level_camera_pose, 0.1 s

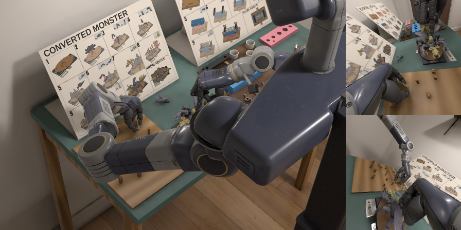R 99 1243 1202, -33 94 -7, -94 -33 -2, 0, tips 21 44 80, 18 47 124, 6 44 75, -10 40 66, -22 39 60. L -94 1315 1179, 24 97 -11, -42 0 -91, 6, tips 15 -31 124, 15 -62 125, 6 -44 75, -10 -40 66, -22 -39 60. Base. Camera 1345, 1 73 68, 100 -1 0
R525811551467594493406467498000t500500500i500500500m500500500r500500500l500500500 L476829545524597489458500409006t500500500i500500500m500500500r500500500l500500500 B500500500

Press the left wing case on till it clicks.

Rm500499500r500500501l500500501 L476829545524597489458500409007i499500500
